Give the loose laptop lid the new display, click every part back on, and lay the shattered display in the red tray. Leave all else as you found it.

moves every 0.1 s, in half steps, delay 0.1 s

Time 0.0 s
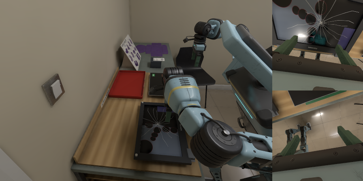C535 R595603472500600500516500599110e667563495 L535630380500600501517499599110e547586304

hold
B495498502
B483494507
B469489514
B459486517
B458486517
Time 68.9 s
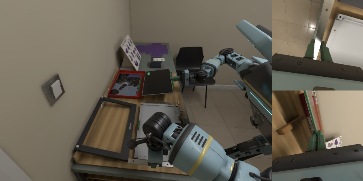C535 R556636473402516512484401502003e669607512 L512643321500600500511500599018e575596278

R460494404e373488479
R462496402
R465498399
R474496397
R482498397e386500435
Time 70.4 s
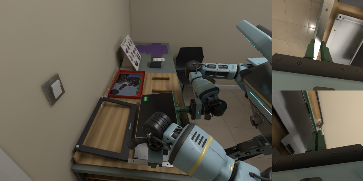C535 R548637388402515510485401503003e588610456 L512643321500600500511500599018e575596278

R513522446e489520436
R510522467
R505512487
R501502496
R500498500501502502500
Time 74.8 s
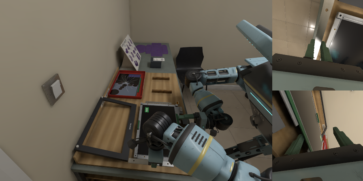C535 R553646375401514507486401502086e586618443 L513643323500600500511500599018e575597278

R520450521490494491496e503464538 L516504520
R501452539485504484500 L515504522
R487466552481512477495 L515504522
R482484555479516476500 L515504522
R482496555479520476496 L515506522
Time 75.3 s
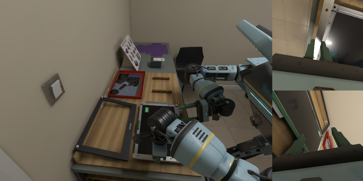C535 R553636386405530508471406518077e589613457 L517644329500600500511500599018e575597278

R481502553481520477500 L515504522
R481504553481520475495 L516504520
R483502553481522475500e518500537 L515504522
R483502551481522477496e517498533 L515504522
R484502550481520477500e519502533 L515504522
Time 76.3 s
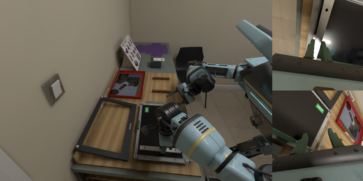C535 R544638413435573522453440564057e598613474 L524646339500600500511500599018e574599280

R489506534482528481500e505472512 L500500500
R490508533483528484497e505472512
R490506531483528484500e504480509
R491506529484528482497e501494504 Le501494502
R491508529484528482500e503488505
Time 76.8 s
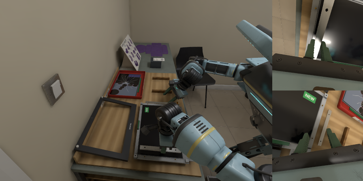C535 R541639421453585523463458583048e599608477 L524646339500600500511500599018e574599280

R491508529483528484500e503484505
R491506529483528484500e501494502
R491506527484526482495e500502500
R492508525484526482500e499504498
R492508525483528484497
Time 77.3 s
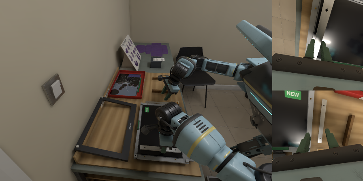C535 R539641429475595518481477595043e600606478 L524646339500600500511500599018e574598280

R489506526483528484500
R491506527484526482500e500496500
R492512523484526482500e500496500
R493516519483526484500
R495526511486518488500
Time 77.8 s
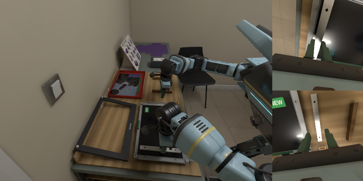C535 R536644436494600506504494600040e600607478 L524646339500600500511500599018e574598280

R499530504491510494497
R500522500497506497500 L500500500
R500506500
hold
hold
hold
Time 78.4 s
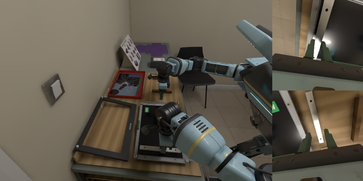C535 R536649437499600500512500599037e600610477 L524646339500600500511500599018e574598280

hold
R500514500 L499508487
R500530500 L498516475
R500540500 L499522471
R498540501 L497522477
R500536502498498500500 L499520487
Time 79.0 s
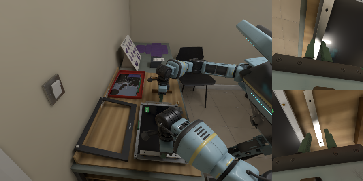C535 R536655437499600501512500599037e600612478 L524650334500600500511500599018e575600277

R500528500 L501518496
R500522500500500500500 L500514500
R500516500 L500510500
R500508500
hold
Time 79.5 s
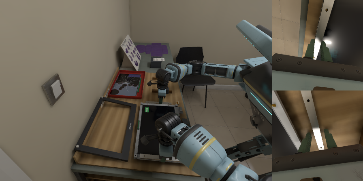C535 R536662437500600500511500599037e601616478 L524654333500600500511500599018e575602276

hold
R500500500500500500472 L500500500500500500514
hold
hold
hold
hold
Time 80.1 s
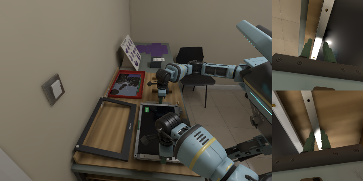C535 R536662437500600500511500599018e601616478 L524654333500600500511500599032e575602275

hold
R500496500
R500476500 L500494500
R500454498 L500488500
R498440489e491466494 L500482500
R497440481 L500480500
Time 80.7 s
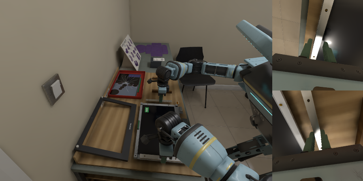C535 R536655436499600500511500599018e600614478 L524652333500600500511500599032e575602275

R493456463 L498480500
R490478448 L500482500
R488490439 L500480500
R490492440 L500482500
R492494451 L500486500
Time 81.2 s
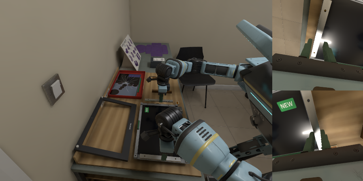C535 R533647422500600500511500599018e593609468 L524646333500600500511500599032e575599276

R494496466 L500490500
R497498481
L500498500
hold
hold
hold
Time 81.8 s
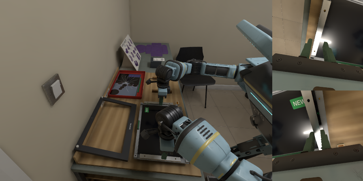C535 R533646417500600500511500599018e592608464 L524645333500600500511500599032e575598276

R501508513
R502516525
R503522530
R503522523
R503520513
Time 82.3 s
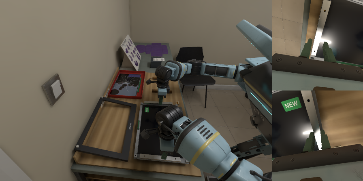C535 R533650422500600500511500599018e593610467 L524645333500600500511500599032e575598276

R501518502e503502505
R500514500
R500510500500502500500
hold
R500502500
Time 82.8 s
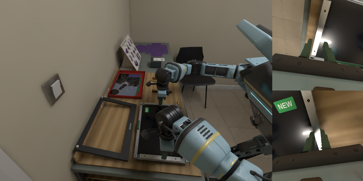C535 R533654423500600500512500599018e594612469 L524645333500600500511500599032e575598276

hold
hold
R500500500500500500514
hold
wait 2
R502486500500500498500 L491502502500500502494
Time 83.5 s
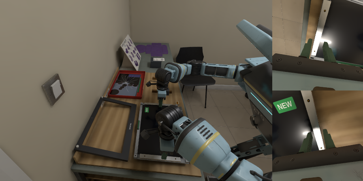C535 R533654423500600500512500599032e594612469 L524645333500600500511500599032e575598276

R508464502 L479504503500500508500
R528458511499500494507 L468506503501500513487
R562470523499500487500e524470543 L464506504502500515500e500496502
R585486531498498481506e535458558 L462506505502500517480
R594494535497500479500e541466559 L460506505502500517500
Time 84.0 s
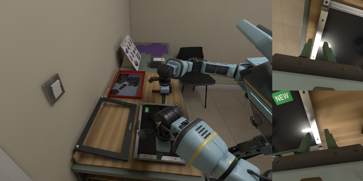C535 R543646427506600500512500599044e599605476 L516646334490600501511500599028e575598277

R595498533497500479505e544484556 L460508505502500517487
R591500533497500479500e543482550 L460508505502500517500
R572506526498500483500e536486538 L464506504502500515495
R542516514498500489500 L470504503501500513500
R517520504 L481504502500500508500
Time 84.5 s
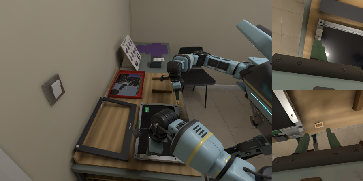C535 R565647435523597498511500599049e609602488 L506648335476597503511500599000e574599279

L492504500
L498500500500500502500
hold
hold
R500522502
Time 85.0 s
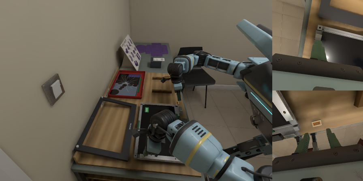C535 R566649435524597497511500599049e609602488 L504648335473596503511500599000e574599279

R500544502
R500550500500500498500
R500544500
R500532500
R500520500
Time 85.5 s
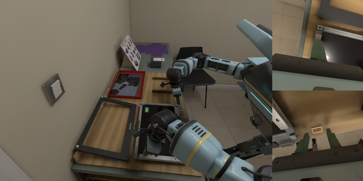C535 R566659435525597498511500599049e609608488 L504648335473596503511500599000e574599279

R500510500
hold
hold
R500498500498500500466
hold
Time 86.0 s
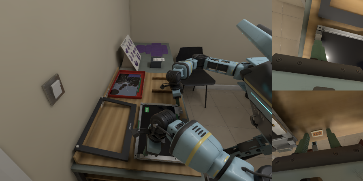C535 R566661435525597498511500599049e609608488 L504648335473596503511500599000e574599279

R500500500
hold
R500496500 L500502500
R500474500 L500512500
R499448496 L502522500
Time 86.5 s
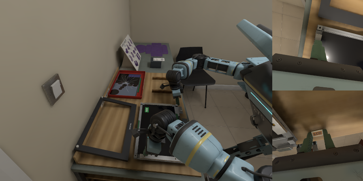C535 R566661435525597497511500599031e609608488 L504648335473596503511500599000e574599279

R494436476501500504500e486466488 L502524499
R487440452502500509500 L500522498
R483464426503500513500 L500518500
R479492410502500515500 L500522500
R476506404502500517500 L500522500500500498500
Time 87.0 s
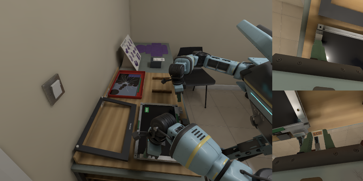C535 R564647425519598498511500599031e604601483 L505652335472596503511500599000e574602279

R474506403500500516500e459492441
R476506406500500516500
R476506414500500516500 L498522500
R483506434501500513500
R488502458500500508500
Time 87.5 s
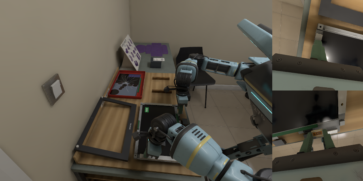C535 R558648399504600500511500599031e593600466 L505652335472596503511500599000e574602279

R492500482
hold
hold
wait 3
R496502501
R494502501
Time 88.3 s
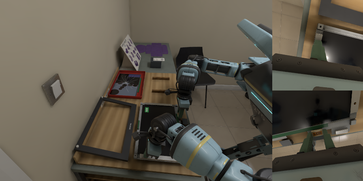C535 R557648394500600500511500599031e591600462 L505652335472596503511500599000e574602279

hold
hold
R498502500
hold
R496508499498500500500
R496512499494500501500
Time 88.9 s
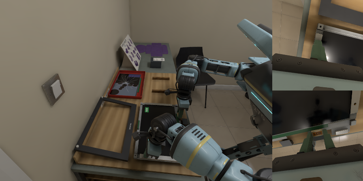C535 R556649394500600499511501599031e591601462 L505652335472596503511500599000e574602279

R496514499492500500500
R498514500492500500500
R498514500492500500500
R497512497494500501500
R496512499496500501500
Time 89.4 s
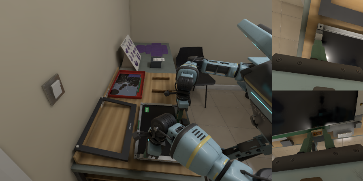C535 R556652393499600492511508599031e592604465 L505652335472596503511500599000e574602279

R498510500
R500506500500500500500
hold
R502506499
R504506499
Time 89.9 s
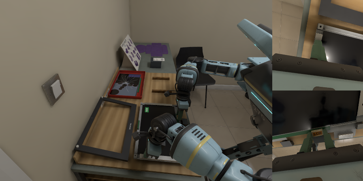C535 R556653393498600491511509599031e593605466 L505652335472596503511500599000e574602279

R504506499
R502506500
R499504504502500499500
R496504507504500499500
R494506507507500498500
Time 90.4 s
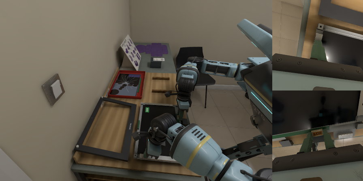C535 R557653393499600492511508599031e593605466 L505652335472596503511500599000e574602279

R494506507511500498500e494488490
R495506505511500498500
R495508503511500498500
R496512501
R496518501
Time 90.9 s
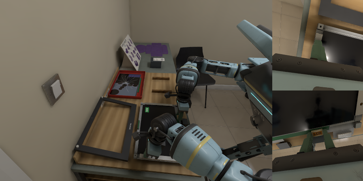C535 R557654393500600500511500599031e591603463 L505652335472596503511500599000e574602279

R496524501
R496530501
R496536501
R496540501
hold
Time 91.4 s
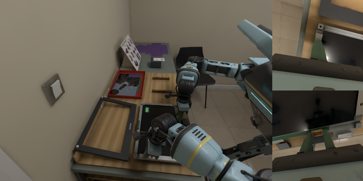C535 R557654393499600500511501599031e591603462 L505652335472596503511500599000e574602279

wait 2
R496526501
R496516501
R498508501
R498502500500500498513
R498500500
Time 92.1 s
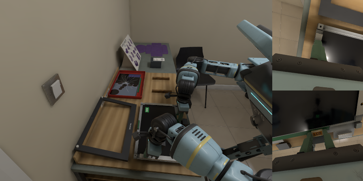C535 R557654393499600500511500599031e591603462 L505652335472596503511500599000e574602279

hold
hold
R496498501
R489476503501500502500 L498512500
R479458509501500506500 L498498500500500500510
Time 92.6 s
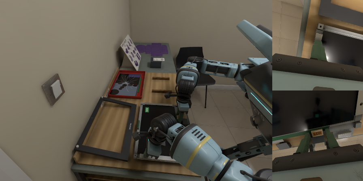C535 R556652394499600500511500599044e591602462 L505652335473596503511500599000e574602279

R451466525501500515500e506472510 L494474499500500502507
R422482543503502523500 L489452502501500506513
R411492552504500528500 L480460505501500513500
R409498552504500528500 L470484505502500519512
R407500551503500530500 L462496503503500521500e500496498
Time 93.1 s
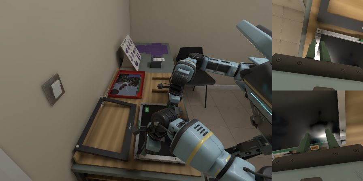C535 R539646403481598502511500599044e592598465 L501645336466594504511500599020e574599279

R408500549503500530500 L463500501503500521510
R407498551503500530500 L464500504503500523500
R407498551503500530500e501504504 L466502504503500523510
R407498551503500530500e503502505 L464500504503500521500
R408498549503500530503 L462500503502500519503
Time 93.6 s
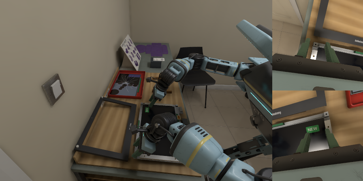C535 R513645418456590505511500599044e593599468 L491645337447585506511500599043e574600278

R410498546504500528500 L462502503501500515500
R416502539503500523500 L462506503500500510500
R435504523501500515500 L470504503501500506500
R458506510501500506500 L483504502
R481504502
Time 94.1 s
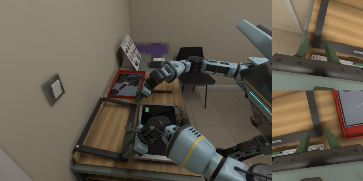C535 R492646428440580507512500599047e592603464 L482645337439579506510500599046e573602282

hold
L500500500
hold
hold
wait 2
R502498499
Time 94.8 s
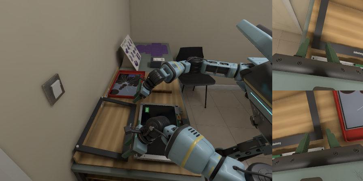C535 R491646428439579507511500599047e591603463 L482646337439579506510500599046e573603283

hold
hold
hold
R483506502501500506500 L483506502501500506500
R464512506501500513497e495508486 L464512504501500513500
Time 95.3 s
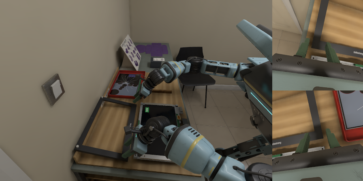C535 R491645428439579507512500599047e591603463 L481646337438578506510500599046e573603283

R452516505502498517500e491512479 L452516505502502515500
R445514505502498519500e488516472 L447514506502502519497
R445516505502500519500 L448516504502500519500
R450518504502500519500 L451516507502500519500
R467520502501500513500 L466520504501500513500
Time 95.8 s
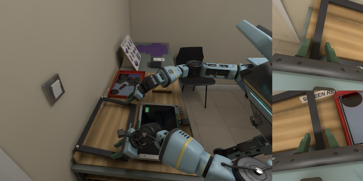C535 R476650430426566508511500599044e588609454 L466650339426566508511500599043e571609292

R485522501501500506500 L485522502501500506500
R496518501 L496518499
R500514500 L500514498
R500508500
L500502500
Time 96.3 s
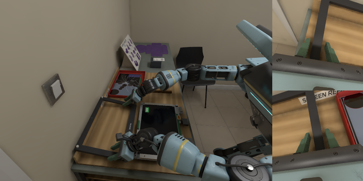C535 R474654430424564508511500599044e587611452 L464655339424564508511500599043e571612294

hold
R500498500500500500466 L500500500500500500467
hold
hold
hold
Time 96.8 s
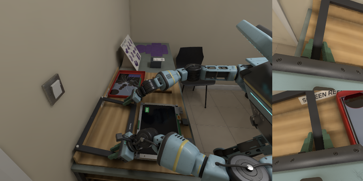C535 R474654430424564508511500599026e587612452 L464655339424564508511500599026e571612294

hold
hold
R500488500 L500488500
R500474500 L500474500e499480498
R500454500 L500454500
R504444499 L504442499
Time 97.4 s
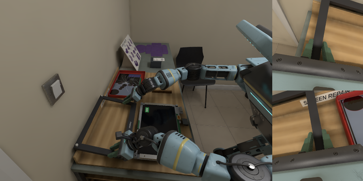C535 R474650430424564508511500599026e587610453 L464651339424564508511500599026e571610294

R523442497 L521442497500500498500
R544454496500500498500e517466549 L542454496501500496500
R572476493499500494500 L572476493501500494500
R595500490498500491500 L595498490500500492500e519482422
R606510489498500491500 L603508490500500492500e525486422
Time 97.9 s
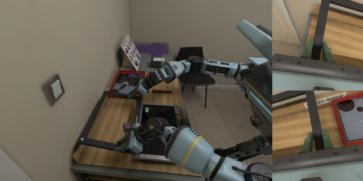C535 R486639428426567509512500599026e591602462 L477640338426567508511500599026e573603283

R608510489498498489500 L605510491500500490500e525494432
R606512489498498489500 L605512491500500490500e525496440
R606514489498498489500 L605512491500500490500e525494447
R608518489497498487500 L605516491501500488500e527498449
R606522489497498487500 L603520490501500488500e523504458
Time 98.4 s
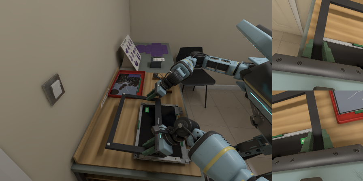C535 R515642425432572509512500599026e601601479 L505642335432573507510501599026e580600265

R604526488497498487500 L601524490501500488500e522506462
R596526488499498487500 L595524492501500488500e521504466
R572516491498498491500 L571516495502500492500e516500477
R547514495499498494500 L546514497501500494500
R521510497499498496500 L521508499
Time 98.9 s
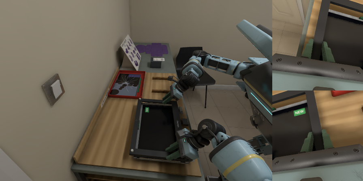C535 R540648423439579508512500599026e608602487 L530648332439579506511501599026e585601255

R506504499 L504502501502500499500
hold
hold
R500504498499496498500 L500504500502500499500
R500508498499496496500 L500508500503500497500
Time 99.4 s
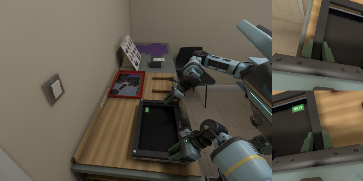C535 R540648423440579508512500599026e608602488 L531648332440580506511501599026e585601255

R501506494 L503508497
R506502491 L505502495
R510500494 L509500498
R511502498 L510500502
R508504500500498502500 L505504503503500503500
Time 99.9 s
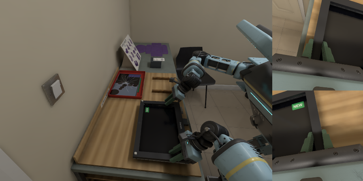C535 R542649422441580507512499599026e608602487 L532650331441580506511501599026e586602254

R504506499499498504500 L503506503503500505500
R501506496 L500506498
R499506496 L499504498
R499504498 L498502500
R500504502 L499502504
